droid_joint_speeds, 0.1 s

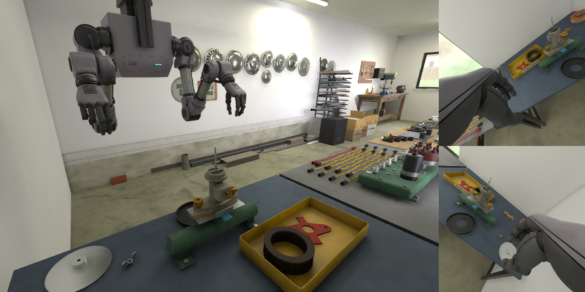R joints 3 0 138 0 -105 0, 410 -271 327, 0 0 -100, 100 0 0, 37, tips 14 21 124, 23 72 125, 5 72 126, -11 40 66, -27 38 59. L joints 4 0 138 0 -105 0, 410 270 327, 0 0 -100, -100 0 0, 36, tips 15 -21 125, 23 -72 126, 5 -73 126, -11 -40 66, -27 -38 59. Torso joints 667. Base. Camera 1143 -372 466, -76 58 -30, 61 80 -1

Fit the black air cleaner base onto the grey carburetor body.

[0.00, -0.09, -0.01, -0.06, 0.00, -0.06, 0.62, 0.000, 0.000, 0.000, 0.000, 0.000, 0.000, 0.000, 0.000, 0.000, 0.000, 0.000, 0.000, 0.000, 0.000, 0.000, -0.01, 0.09, 0.01, 0.06, -0.01, 0.05, 0.62, 0.000, 0.000, 0.000, 0.000, 0.000, 0.000, 0.000, 0.000, 0.000, 0.000, 0.000, 0.000, 0.000, 0.000, 0.000, 0.000, -0.057, -0.073, -0.20]
